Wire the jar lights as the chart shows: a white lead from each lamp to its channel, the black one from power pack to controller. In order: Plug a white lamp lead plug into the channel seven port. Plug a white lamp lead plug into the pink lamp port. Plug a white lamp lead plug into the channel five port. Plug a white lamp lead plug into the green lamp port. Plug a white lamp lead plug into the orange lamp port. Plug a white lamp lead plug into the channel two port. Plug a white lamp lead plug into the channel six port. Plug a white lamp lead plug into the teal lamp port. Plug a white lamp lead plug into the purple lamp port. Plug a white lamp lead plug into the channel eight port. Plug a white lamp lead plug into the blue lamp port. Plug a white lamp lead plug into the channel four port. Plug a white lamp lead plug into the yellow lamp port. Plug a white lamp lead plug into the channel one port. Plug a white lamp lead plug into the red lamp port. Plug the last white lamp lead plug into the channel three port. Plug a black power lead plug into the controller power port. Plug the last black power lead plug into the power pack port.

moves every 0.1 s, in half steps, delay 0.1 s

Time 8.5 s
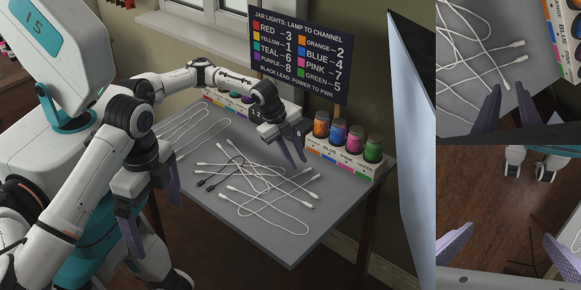C539 R461667394500600500538500592128e428633339 L541732512537592489584471545027e462683575

B510500576
B511500579
B511501580
L500502502 B510501581
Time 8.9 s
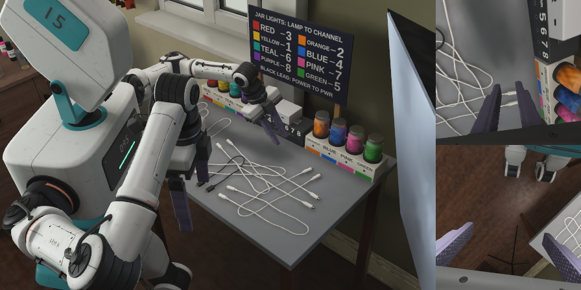C539 R476667408500600500518500598128e452633346 L531732540539592497573471561027e443683584

B510501581
B511501580
B511501579
B510501577
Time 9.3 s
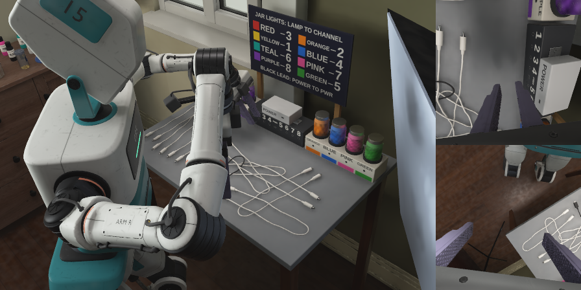C539 R490667430500600500493500600128e482633363 L510732571539592506556471578027e414683591

B510500574
B509500570
B508501566
B508501561
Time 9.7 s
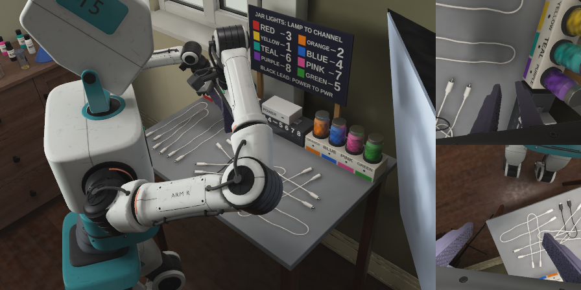C539 R499667454500600500468500595128e510633390 L482732596536592516534471589027e381683591

L500500500 B508500555
B507500548
B505500542
L500500500 B504500535
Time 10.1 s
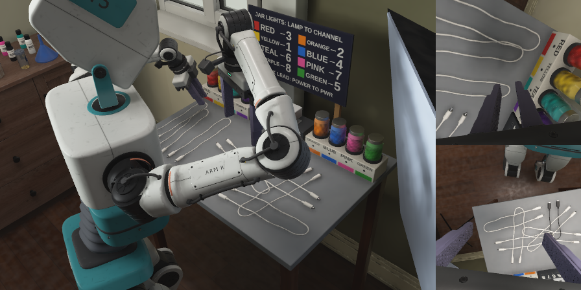C539 R501667470500600500453500588128e522633408 L462732608532592522519471594027e364683587

B504500527
L502500498 B503500519
R502500498 B501500511
hold
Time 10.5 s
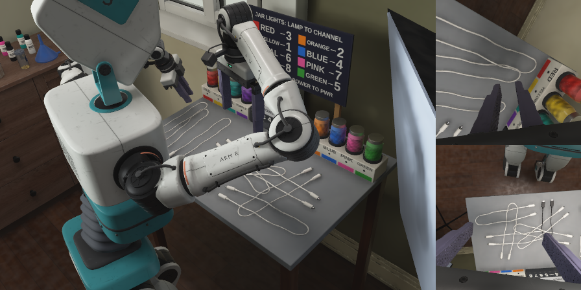C539 R501667478500600500447500585128e526633416 L452733612531592524512471595027e357683584

L500498500
hold
hold
L500500500
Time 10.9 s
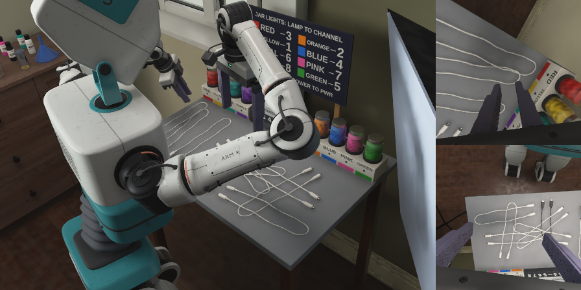C539 R501667478500600500446500584128e525633415 L451732612530592524512471595027e358683584

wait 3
R498502502500500502500
R492506505502502506500
R485512511501502510500
R479516516503504514500e502504500
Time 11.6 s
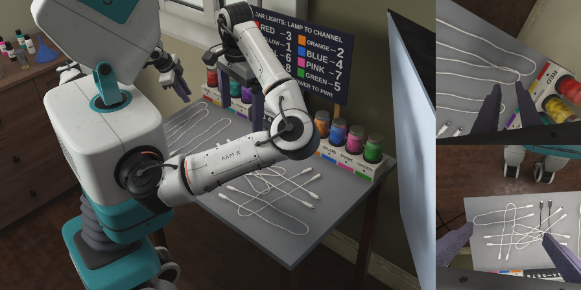C539 R500668479497600501447498585128e526635416 L451732612530592524512471595027e358684584

R470522524503506518500e502504498
R462524527504508524500e504512500
R456526531504512530500e506518500
R451526537505516534500e506518498
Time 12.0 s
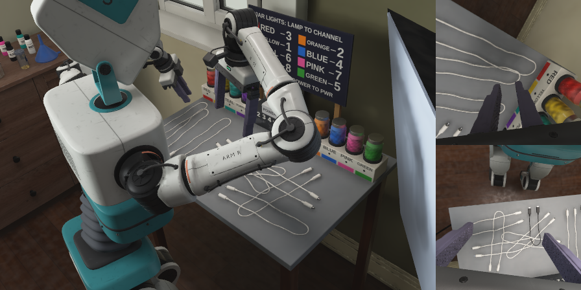C539 R493673484481598503453488587128e527637416 L451733612530592524512471595027e358683584

R445524542505518538500e506520500
R442520546503522542500e506522500
R442516554503526546500e506522500
R443514560502532550500e508530499
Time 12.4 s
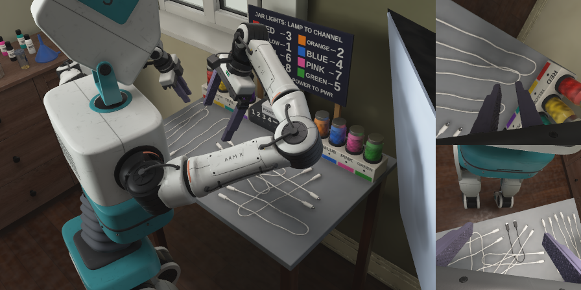C539 R480678494454588510473475593128e528641417 L451732612530592524512471595027e358684584

R449510564500538552500e508532497
R459506573496544556500e506530496
R470502582494550558500e506532496
R488504587490554559500e506536496
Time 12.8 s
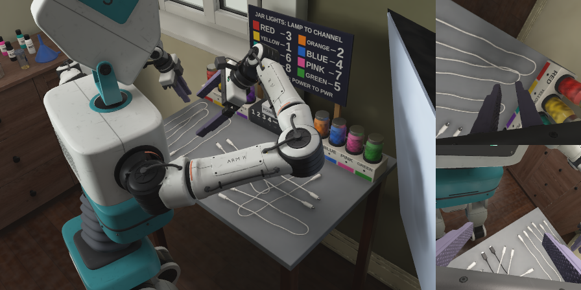C539 R470680506430568524507473596128e529646417 L451732612530592524512471595027e358684584

R509512591488560559500e506540494
R531522595484564559500e504536494
R551532594482568557500e502534496
R571548592480570555500e502536496
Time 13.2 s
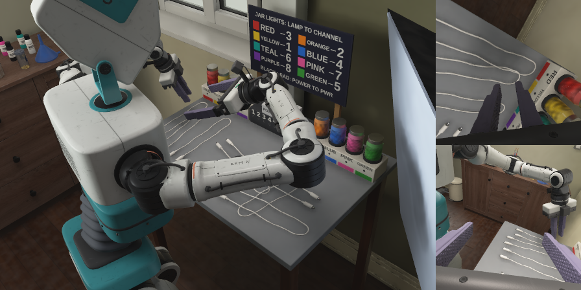C539 R471682526423538551555497584128e530653417 L451732612530592524512471595027e358683584

R588560583478572549500e502536496
R597568569479572541500e502534498
R602574558481570535500e500534500
R605572544484566527500e500526502
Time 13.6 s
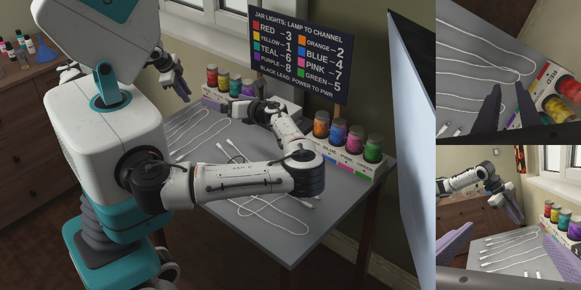C539 R492697546453525584585538536128e531663417 L451733612530592524512471595027e358684584

R600568531485564517500
R593560519485560511500
R586550508486556505500e497522512
R580544498486552499500
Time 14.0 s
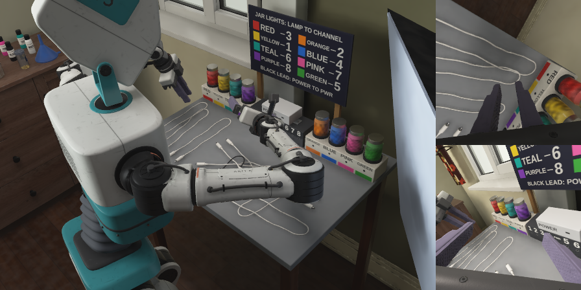C539 R513711553492532594585551490128e530667419 L451732612531592524512471595027e358683584

R569540489484546497500
R560534480482542495500e499510516
R554530472480540493500e497518516
R547534461478538494500e497516516
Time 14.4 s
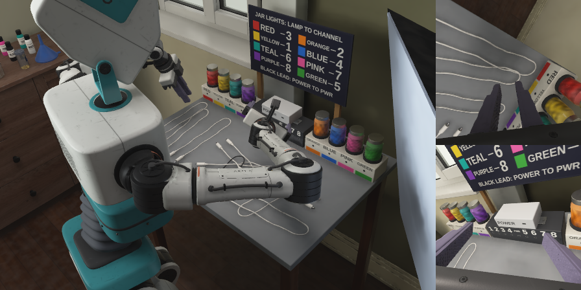C539 R528720550525543587577545456128e530671421 L451733612530592524512471595027e358683584

R539532455478534494500e497512514
R530532450476530494500e497512514
R524528448474528496500e497510514
R520528445474526496500e497510514
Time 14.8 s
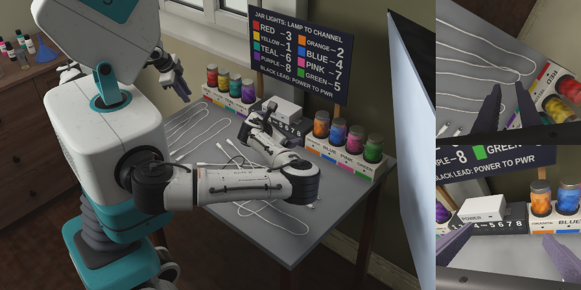C539 R536726540546555569565532431128e529673424 L451732612530592524512471595027e358684584

R514524447476522496500e497508512
R508520446476520496500e497508512
R506518448478518496500e497508510
R501516454480514499500e497506510
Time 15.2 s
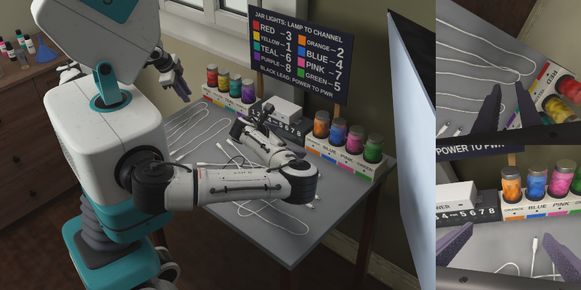C539 R539731529557564552554518418128e529674426 L451732612530592524512471595027e358683584

R499510460482512499500e497506510
R499508464484510499500e497506508
R500508470486508499500e500502504
R500504476490506499500e500502502
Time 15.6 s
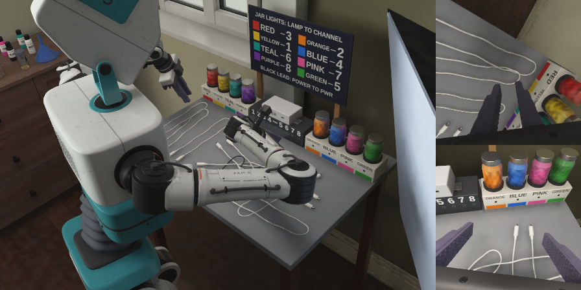C539 R539734519562570536546504411128e528676427 L451732612530592524512471595027e358683584

R499502484492504499500
R501502490
hold
hold
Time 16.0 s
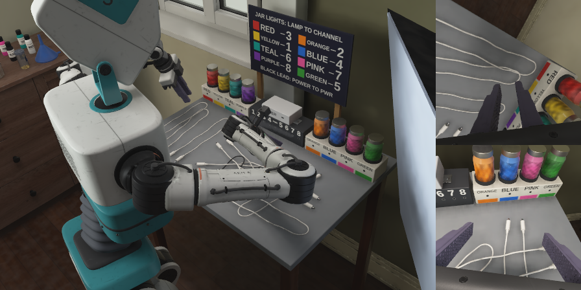C539 R539734516563571531544500410128e528676428 L451732612530592524512471595027e358684584

hold
R502502502500502500460
R504504502500502500460
R510512505500500500460
R516522507500498500460
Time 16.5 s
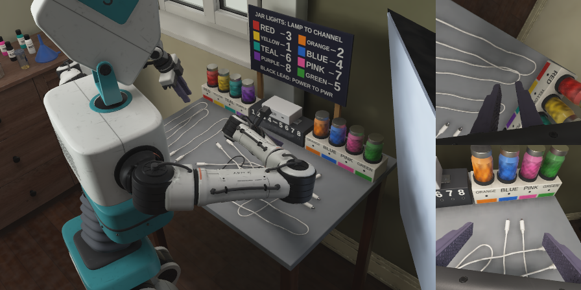C539 R539735516564571530543500410120e528676428 L451732612530592524512471595027e358684584

R523532512500500500460
R527538512500500500460
R529540514500500500460
R529538514500500500465
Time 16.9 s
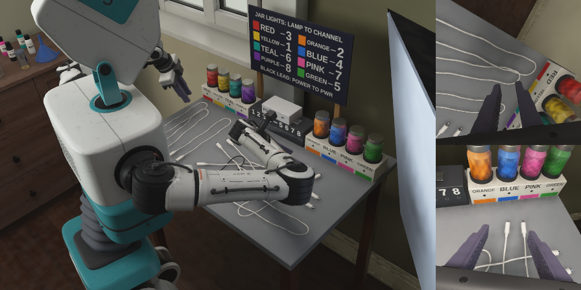C539 R545742519564571530543500410050e527680429 L451732612530592524512471595027e358684584

R527538512
R525538512502498498500
R521536512
R519534509
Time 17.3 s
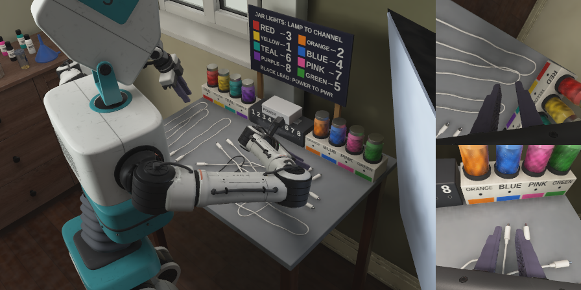C539 R551751522564570531544500410026e526684431 L451732612530592524512471595027e358684584

R514524505500500500500
R506514502
hold
hold
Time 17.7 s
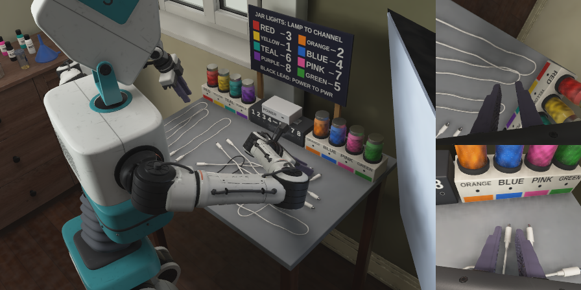C539 R553755523564570531544500410025e525685432 L451732612530592524512471595027e358684584

R502500500500500500474
hold
hold
hold
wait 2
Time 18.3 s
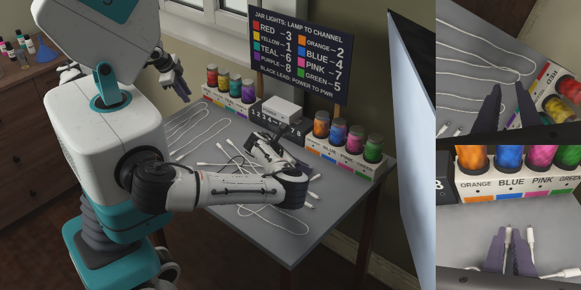C539 R554755523564570531544500410011e525685432 L451732612530592524512471595027e358684584

hold
R498492498
R494482496
R490462493
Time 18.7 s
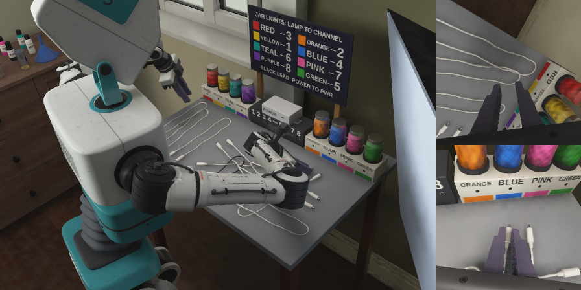C539 R553754523564570531544500410011e525684431 L451732612530592524512471595027e358684584

R486448493
R485450511500496502500
R481462535500490502500
R475468570500482500500
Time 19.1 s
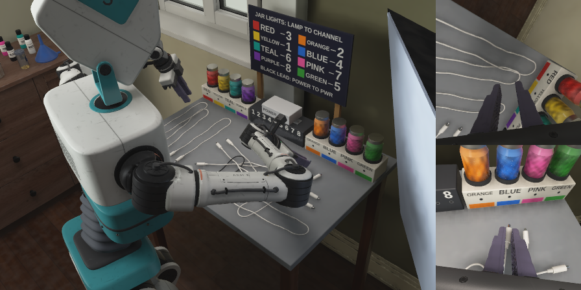C539 R550744524563571533546500411011e527680431 L451732612530592524512471595027e358684584

R469474598500474500500
R466480610500472500500
R466488608500472498500
R472508586502478498500
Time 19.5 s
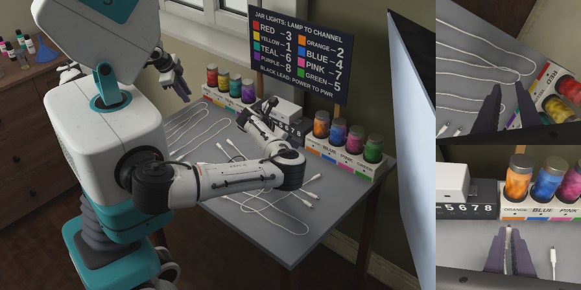C539 R544740542557571542559500420011e524678442 L451732612530592524512471595027e358684584

R481526561502484500500
R492538533502490500500
R499540514
R504528506
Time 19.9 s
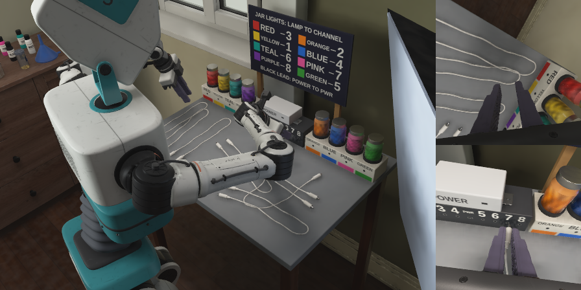C539 R540745556551571549569500428011e518682451 L451732612530592524512471595027e358684584

R506514504
R506504504
R504502502
hold
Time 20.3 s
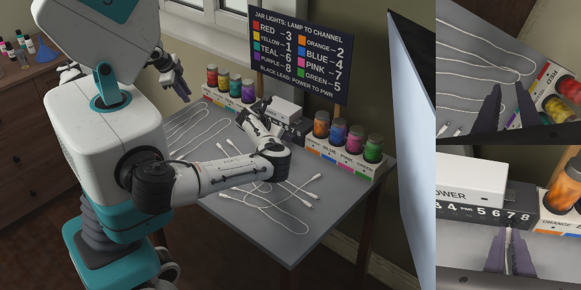C539 R541748557551570549569500428011e518682452 L451732612530592524512471595027e358684584

hold
hold
R502502502
R504504504500498500500
R504504504
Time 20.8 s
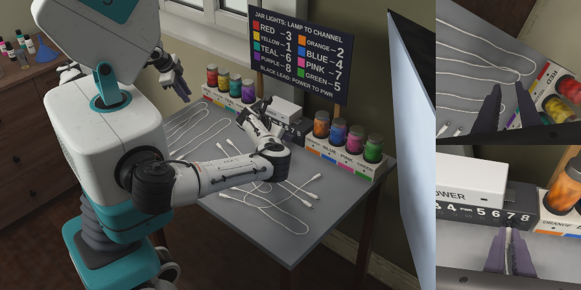C539 R541748558551570549569500428011e517683452 L451732612530592524512471595027e358684584

R504502502
R504500504
R506498506
R509496509
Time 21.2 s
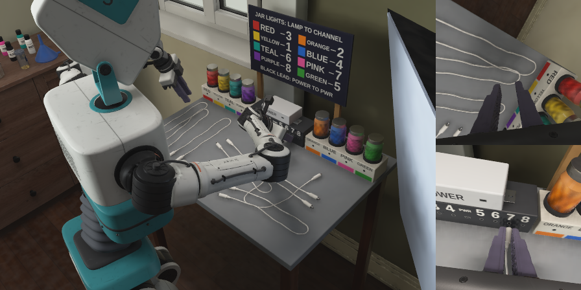C539 R542749558551570550570500428011e517683453 L451732612530592524512471595027e358684584

R515496509502500498500
R519494511502502496500
R523492514
R523492514
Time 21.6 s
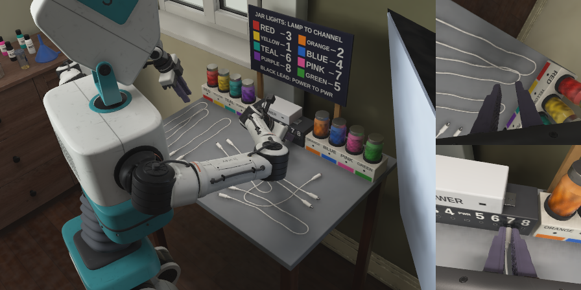C539 R543749560551571549570500428011e516683454 L451732612531592524512471595027e358684584

R521492510504500494500
hold
R518492507
R512494505502502496500
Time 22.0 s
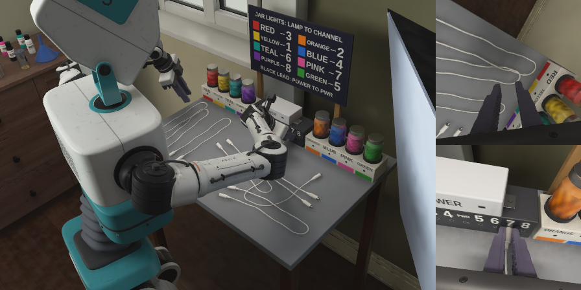C539 R544749560550571549570500429011e516682455 L451732612531592524512471595027e358684584

R506498502502500498500
R500500500502500498500
R498500498
R498500498500500500500
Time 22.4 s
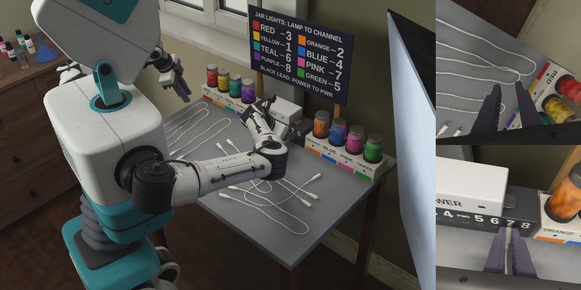C539 R544749560551571549570500428011e516683454 L451732612530592524512471595027e358684584

hold
hold
R496500498500500500510
R496500498500500500506
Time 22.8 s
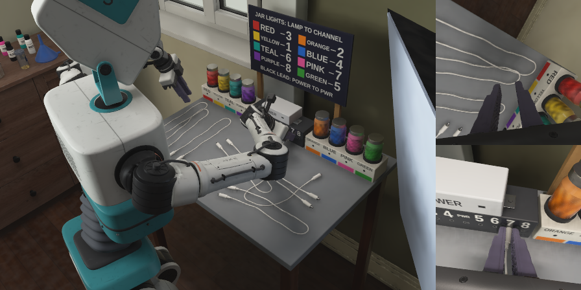C539 R544749560551570550570500428011e516683454 L451732612530592524512471595027e358684584

hold
R498500498
hold
hold
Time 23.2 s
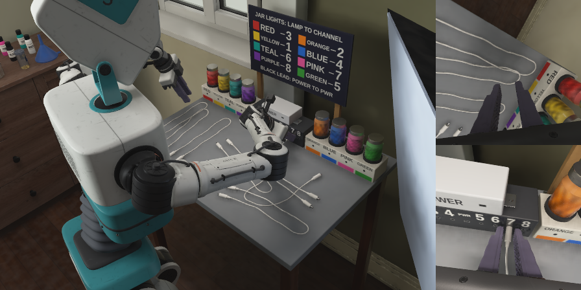C539 R543749560551570550570500429017e516683454 L451732612530592524512471595027e358684584

hold
R496496496
R491488491
R483476483e513482489
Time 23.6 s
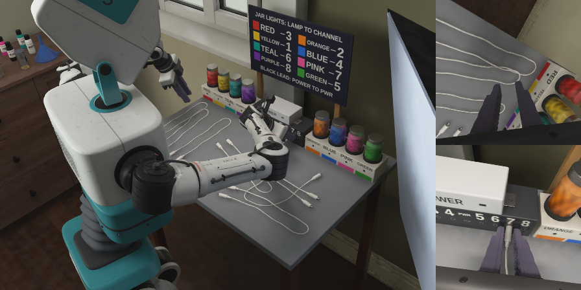C539 R543748559551570550570500429017e517683454 L451732612530592524512471595027e358684584

R476466474
R481468464500502500500
R489474457500504502500
R503482438498508502500
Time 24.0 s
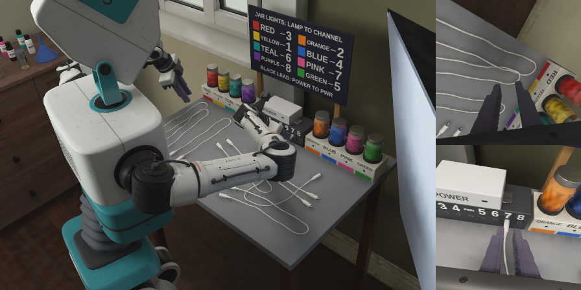C539 R538741551551570549569500428017e522678447 L451732612531592524512471595027e358683584

R512490415498510500500
R518496397500512500500
R520500387500514500500
R521508383498516500500
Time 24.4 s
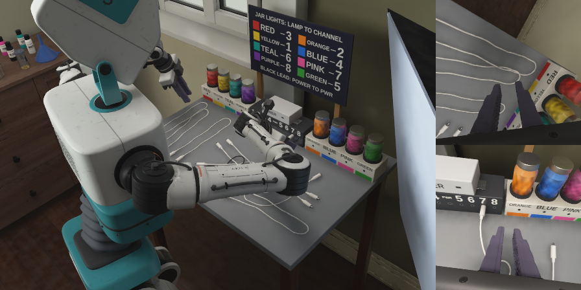C539 R542739530555570545562500422017e527677430 L451732612531592524512471595027e358683584

R518516387498514500500
R515518405500512500500
R514516425500510500500
R510510453498506500500
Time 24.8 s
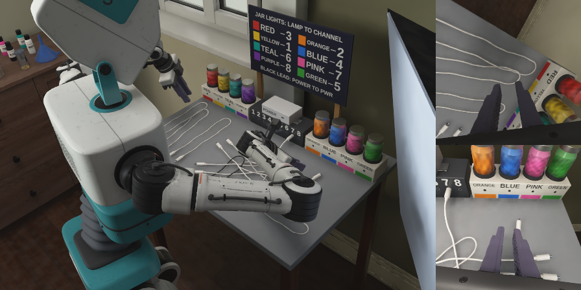C539 R546742509559570540555501417017e529678413 L451732612531592524512471595027e358683584

R504506478498504500500
R500504494
R500502498
hold
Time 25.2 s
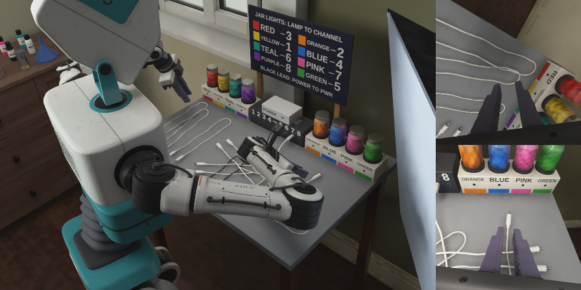C539 R546743506560570538554500416017e529678411 L451732612530592524512471595027e358683584

hold
R506502504500500500509
R513508509
R527520518500498500500
R540532525500496500500
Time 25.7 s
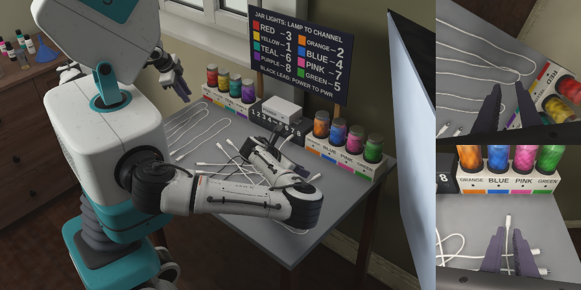C539 R548744507560570538554500416020e529678411 L451732612530592524512471595027e358683584

R548540530
R546540529500498502500
R531534520
R517526511502498500500
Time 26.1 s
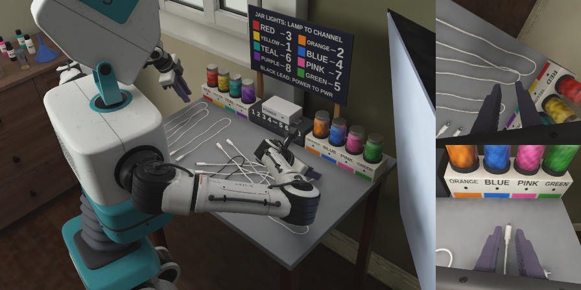C539 R559753514558571539555500417026e528682417 L451732612530592524512471595027e358683584

R508516505
R502508500
hold
hold
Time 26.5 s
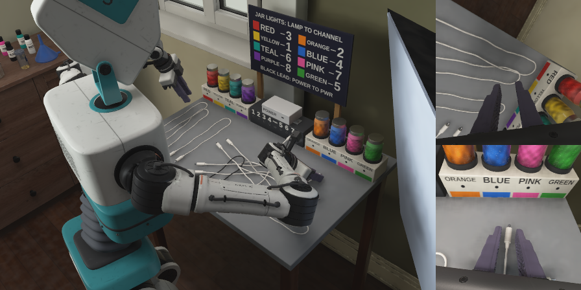C539 R560755515559571540556501417026e527683417 L451732612531592524512471595027e358683584

hold
R500502500500500500474
hold
hold
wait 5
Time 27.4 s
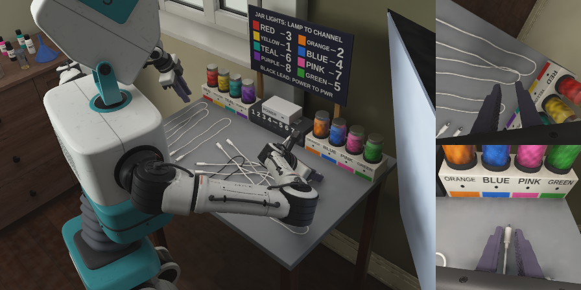C539 R559755515558570540556501417011e527683417 L451732612531592524512471595027e358683584

R500500500498500500500
R498494500
R496482498e504486498
R493460491e507474490
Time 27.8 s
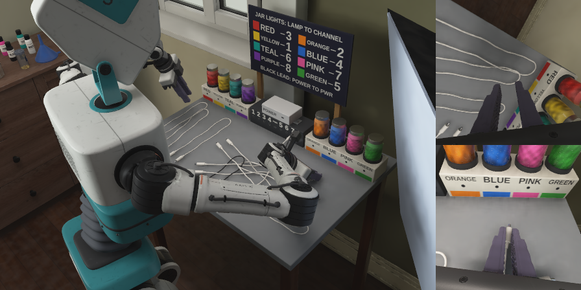C539 R559755514558571540556500417010e528682417 L451732612530592524512471595027e358684584

R493446489
R510448495500496500500
R534458501500490500500
R560468506500484500500
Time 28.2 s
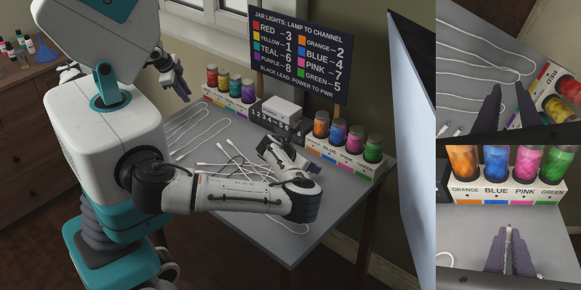C539 R560744513558571541558500419010e529675413 L451732612530592524512471595027e358683584

R575478512500482500500
R571498511500484500500
R553520510502488500500
R530534506502492498500
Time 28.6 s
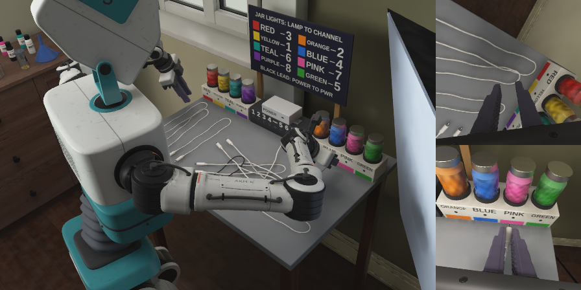C539 R574741515553571547567500425010e530672412 L451732612530592524512471595027e358683584

R514538505
R508526505
R506512504
R504504504
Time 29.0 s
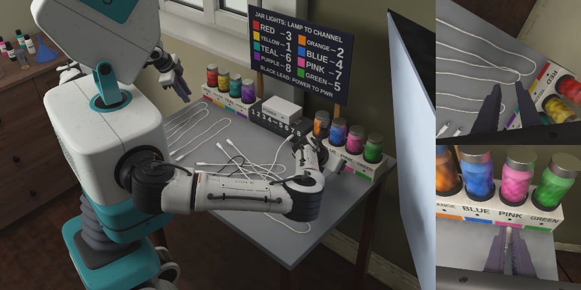C539 R578748517551570549569500428010e529676414 L451732612530592524512471595027e358683584

R502502504
hold
hold
hold
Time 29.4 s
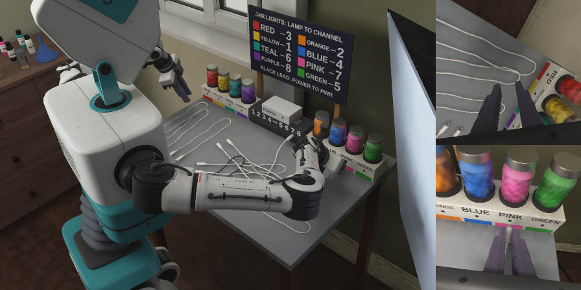C539 R579748517551570549569500428010e529676415 L451732612530592524512471595027e358683584

R504500502498496502500
R508500505498492502500
R510500507
R510498507
